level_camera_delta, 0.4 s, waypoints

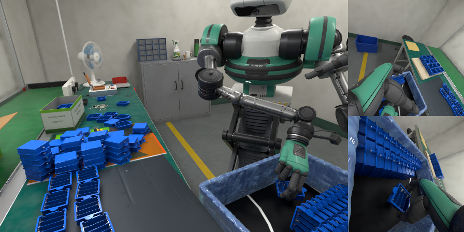R 311 434 525, -33 94 7, -28 -3 -96, 55, tips 15 12 124, 23 82 125, 6 83 125, -10 42 56, -22 42 51. L 334 112 452, -84 53 -9, -25 -23 94, 96, tips 15 12 123, 21 -106 124, 4 -106 125, -13 -107 122, -28 -104 102. Camera 1171, -1 35 94, 100 4 0

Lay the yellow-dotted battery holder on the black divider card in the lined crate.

R500530500499500500486t500514498i500494499m500491498r500500500l501500501 L500499499500501500500
